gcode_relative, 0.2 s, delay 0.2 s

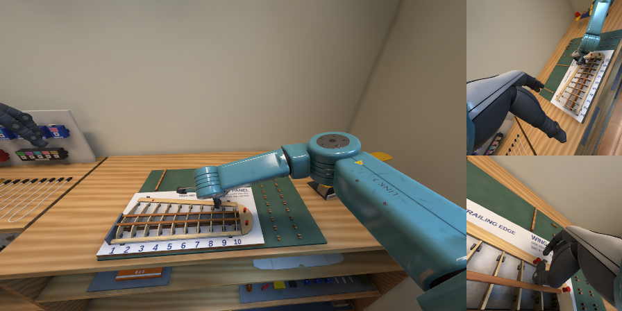R 572 -118 48, 6 -3 -100, 82 -57 6, 10, tips 17 28 106, 18 60 107, 7 45 63. L 478 257 368, 0 0 -100, -76 65 0, 96, tips 15 12 123, 21 -106 124, 4 -106 125. Base. Head -19 32. Camera 176 -29 489, 81 -27 -52, -32 -95 0

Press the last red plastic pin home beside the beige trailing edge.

T1 G91 G1 X0.4 Y-0.3 Z3.5 A0.0 B0.0 C0.0 S7.4
T1 M100 (middle) 0.0 0.7 2.4
